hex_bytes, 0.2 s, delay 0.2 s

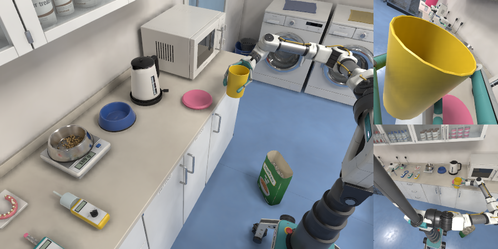R 199 705 1037, -67 26 -70, -72 1 69, 47, tips 0 -69 201, 11 6 199, 0 7 198. Base. Camera 1798, 1 68 73, 100 -1 0

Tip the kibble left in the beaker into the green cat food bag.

7937DD7C08417D97ACD2A800800800800800800800800800800800800
